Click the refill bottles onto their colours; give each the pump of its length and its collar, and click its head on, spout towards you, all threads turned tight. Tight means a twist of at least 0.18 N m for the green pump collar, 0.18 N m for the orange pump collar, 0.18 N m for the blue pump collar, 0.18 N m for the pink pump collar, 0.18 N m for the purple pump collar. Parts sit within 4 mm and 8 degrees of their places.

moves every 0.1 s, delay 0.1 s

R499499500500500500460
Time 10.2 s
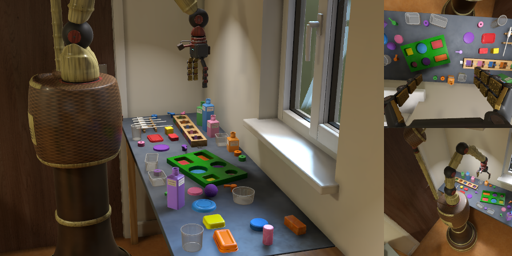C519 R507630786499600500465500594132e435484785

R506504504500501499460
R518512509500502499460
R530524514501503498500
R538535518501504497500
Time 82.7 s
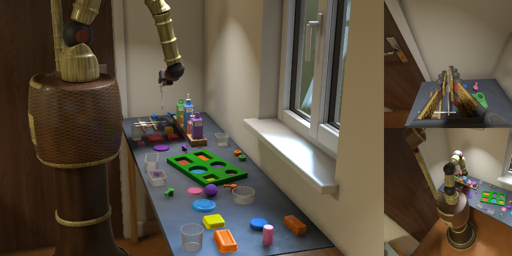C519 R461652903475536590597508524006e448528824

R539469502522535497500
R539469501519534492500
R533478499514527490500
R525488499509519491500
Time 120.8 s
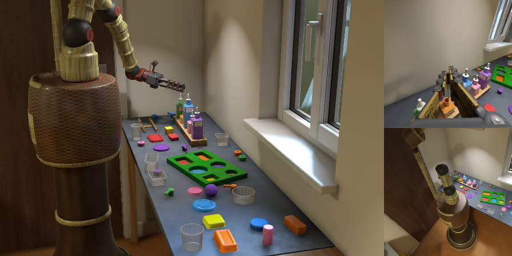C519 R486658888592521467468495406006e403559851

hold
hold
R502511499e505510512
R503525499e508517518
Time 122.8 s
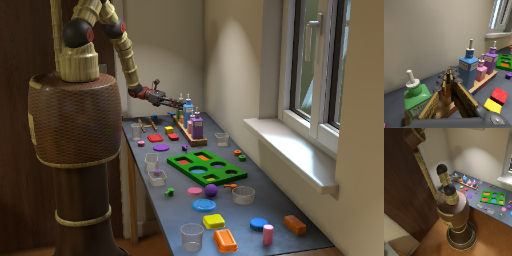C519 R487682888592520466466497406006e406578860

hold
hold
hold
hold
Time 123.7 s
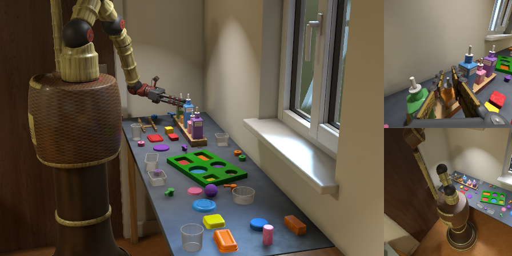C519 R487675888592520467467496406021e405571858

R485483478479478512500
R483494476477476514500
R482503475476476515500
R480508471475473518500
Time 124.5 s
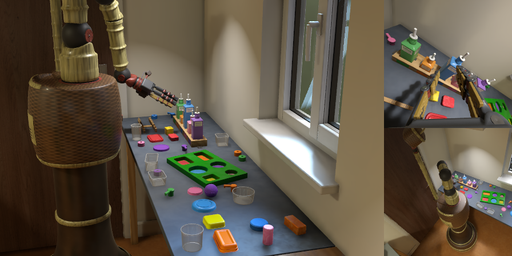C519 R471674865581557512550441437047e403533832

R461518445474460527500
R460518443475459526500
R461518443476457524500
R465519447478457521500
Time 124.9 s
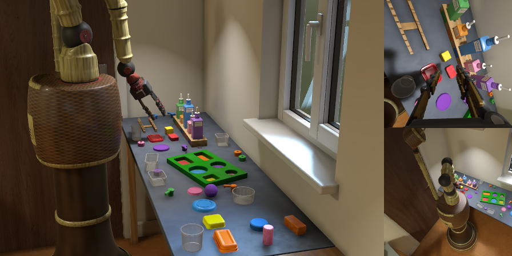C519 R455682842543588520590456502047e409519813

R470521454480459518500
R476524461482463515500
R485530474487475512500
R493529487493488508500
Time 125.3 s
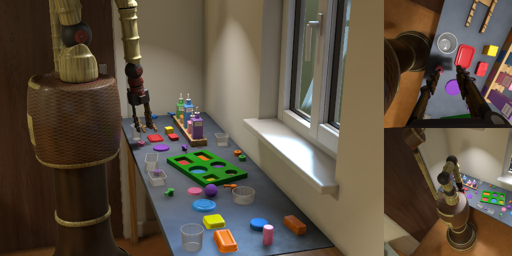C519 R441691823508599507576490564047e422519810

R497518495497496504500
R499505498499499501500
hold
hold
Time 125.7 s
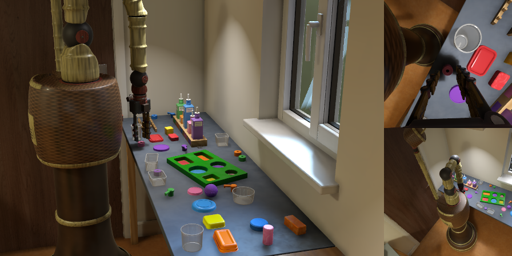C519 R439700819500600500569500573047e430526814

hold
hold
hold
R499506499
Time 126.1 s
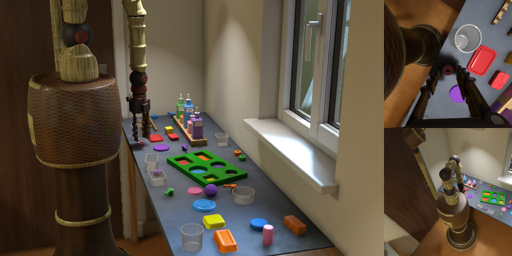C519 R439699819500600500569500572047e430527814

R498513499
R498516499
R499514499500500500479
R500508499
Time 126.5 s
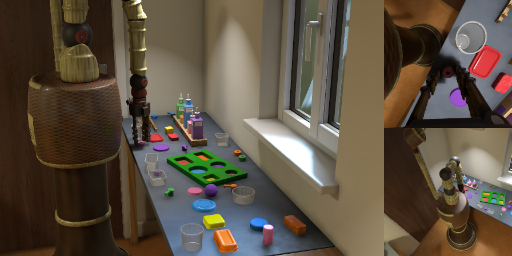C519 R439704819500600500569500572047e430531814

hold
hold
hold
hold
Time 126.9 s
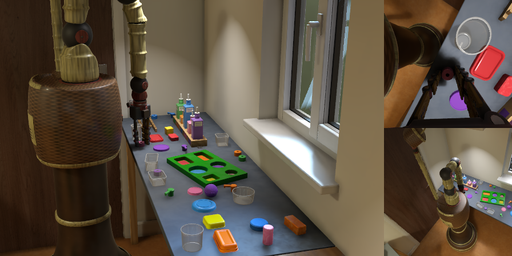C519 R439707819500600500569500572038e430534814

hold
hold
R499499499500500500492
hold
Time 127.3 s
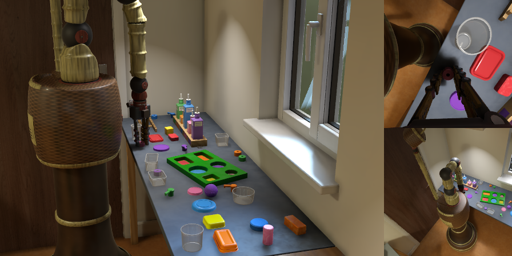C519 R439707819500600500569500572031e430534814

hold
hold
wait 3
R500499499500500500504
hold
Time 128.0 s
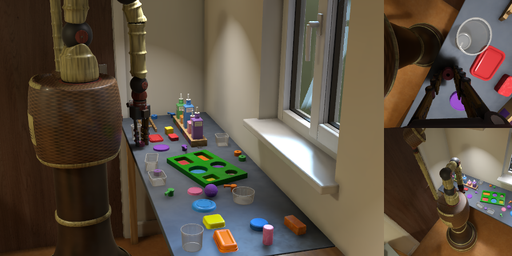C519 R439707819500600500569500572031e430534814

hold
Re505500503
R499499499e509500505
Re514500508
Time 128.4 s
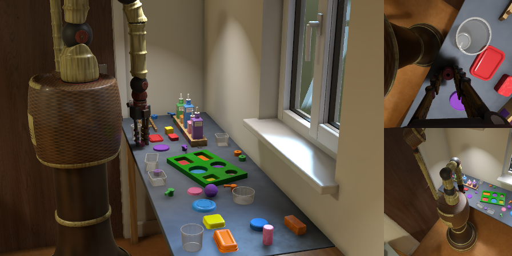C519 R439707819500600500569500572031e430534814

hold
hold
Re537500519
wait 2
Re544500523
R499500499
Re543499523
Re543499523
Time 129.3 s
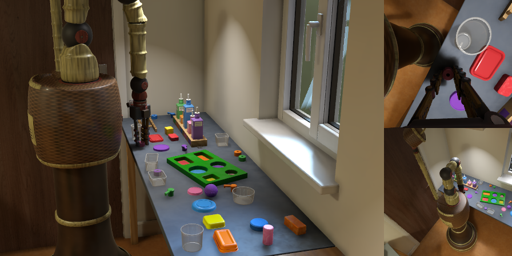C519 R439707819500600500569500572031e430534814

Re544499523
R500492499
R502475500500498500500
R512460504501489499500
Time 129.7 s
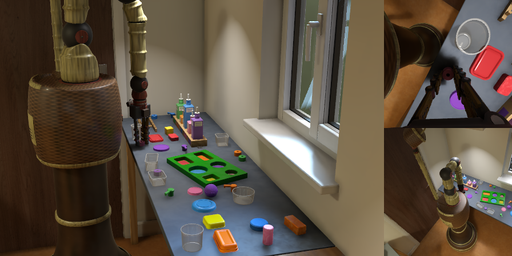C519 R439705819500600500569501573031e430533814

R526453510500473500500
R535457513499464501500
R537470514499466501500
R533480513499471500500
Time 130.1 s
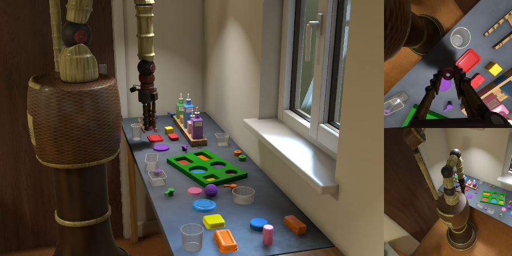C519 R450686824500600500536500593031e439515818

R533482513500471500500
R540478516500465500500
R551475521500457500500e528482511
R564471526500447500500
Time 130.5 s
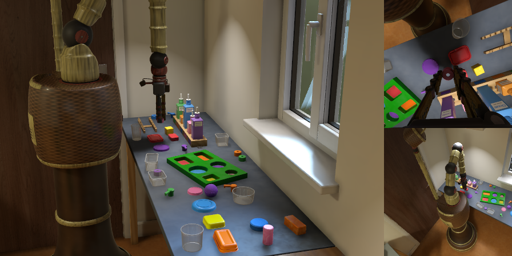C519 R463680830500600500500500600031e452507824

R573465532500438500500
R580460537501432501500
R578462537501434501500
R563479530501448500500
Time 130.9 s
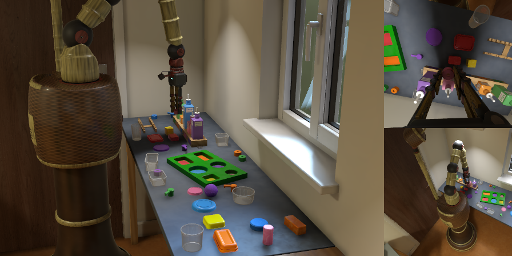C519 R485670839500600498442501581031e455503824

R539499517501469500500
R514508505501488499500
R501503499
hold
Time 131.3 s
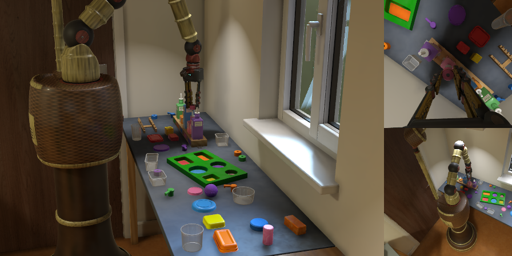C519 R501669847500600500415500552031e458506825

Re496510499
hold
hold
R501500499
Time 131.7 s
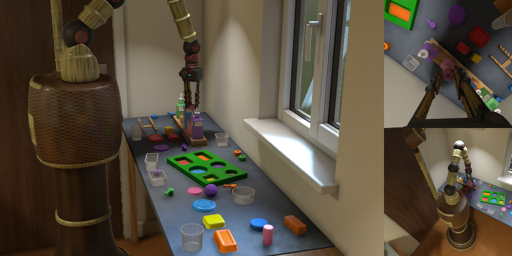C519 R500669847500600500415500552031e458506825

R500500499
hold
hold
hold
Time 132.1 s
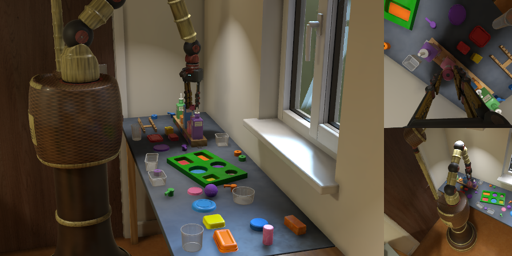C519 R500670847500600500415500552031e458506825

hold
R500501499
R500503499
R499504499
R499504498
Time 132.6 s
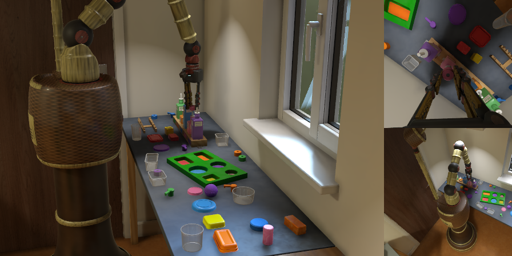C519 R500670847500600500415500552031e459507825

R499504498500500500500
R499504499
R499504499
R499504499
